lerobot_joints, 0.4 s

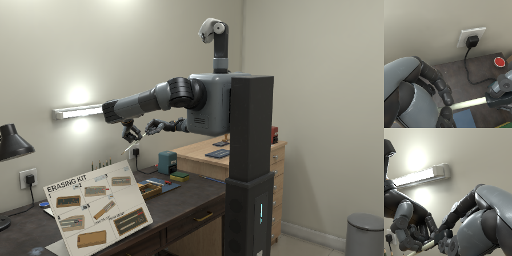R joints 80 63 -121 99 85 46 49, 614 -106 282, 11 88 -47, 85 16 51, 0, tips 16 37 122, 24 55 124, 6 44 65, -13 41 58. L joints 63 39 -69 90 71 -52 82, 617 -41 245, -34 -58 -74, -90 -3 43, 0, tips 17 -37 108, 24 -52 110, 6 -45 65, -13 -42 57. Torso joints 754. Base. Camera -901 1300 696, 64 -75 -19, -76 -65 0
{"right_j1.pos": 80.4, "right_j2.pos": 62.6, "right_j3.pos": -121.3, "right_j4.pos": 99.0, "right_j5.pos": 85.3, "right_j6.pos": 46.5, "right_j7.pos": 48.5, "right_grip.pos": 0, "right_thumb_x.pos": 15.6, "right_thumb_y.pos": 37.2, "right_thumb_z.pos": 122.2, "right_index_x.pos": 24.2, "right_index_y.pos": 55.3, "right_index_z.pos": 123.9, "right_middle_x.pos": 5.6, "right_middle_y.pos": 43.7, "right_middle_z.pos": 65.1, "right_ring_x.pos": -13.4, "right_ring_y.pos": 41.0, "right_ring_z.pos": 57.6, "left_j1.pos": 63.0, "left_j2.pos": 39.4, "left_j3.pos": -69.4, "left_j4.pos": 89.6, "left_j5.pos": 71.3, "left_j6.pos": -52.4, "left_j7.pos": 82.3, "left_grip.pos": 0, "left_thumb_x.pos": 16.6, "left_thumb_y.pos": -37.0, "left_thumb_z.pos": 108.0, "left_index_x.pos": 24.3, "left_index_y.pos": -51.6, "left_index_z.pos": 109.9, "left_middle_x.pos": 5.6, "left_middle_y.pos": -44.7, "left_middle_z.pos": 64.6, "left_ring_x.pos": -13.5, "left_ring_y.pos": -42.2, "left_ring_z.pos": 57.2, "t1.pos": 754.0, "forward.pos": 0.0, "left.pos": 0.0, "turn_left.pos": 0.0}

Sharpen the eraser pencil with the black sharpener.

{"right_j1.pos": 98.2, "right_j2.pos": 64.2, "right_j3.pos": -125.8, "right_j4.pos": 110.9, "right_j5.pos": 136.4, "right_j6.pos": 20.8, "right_j7.pos": 46.6, "right_grip.pos": 0, "right_thumb_x.pos": 18.7, "right_thumb_y.pos": 49.1, "right_thumb_z.pos": 119.3, "right_index_x.pos": 23.3, "right_index_y.pos": 42.5, "right_index_z.pos": 118.9, "right_middle_x.pos": 5.6, "right_middle_y.pos": 44.7, "right_middle_z.pos": 63.1, "right_ring_x.pos": -13.4, "right_ring_y.pos": 43.4, "right_ring_z.pos": 56.1, "left_j1.pos": 63.0, "left_j2.pos": 39.4, "left_j3.pos": -69.4, "left_j4.pos": 89.6, "left_j5.pos": 71.3, "left_j6.pos": -52.1, "left_j7.pos": 82.2, "left_grip.pos": 0, "left_thumb_x.pos": 19.6, "left_thumb_y.pos": -42.8, "left_thumb_z.pos": 105.1, "left_index_x.pos": 23.3, "left_index_y.pos": -43.6, "left_index_z.pos": 103.9, "left_middle_x.pos": 5.6, "left_middle_y.pos": -43.7, "left_middle_z.pos": 68.6, "left_ring_x.pos": -13.5, "left_ring_y.pos": -41.2, "left_ring_z.pos": 61.2, "t1.pos": 755.1, "forward.pos": 0.0, "left.pos": -0.1, "turn_left.pos": 0.0}
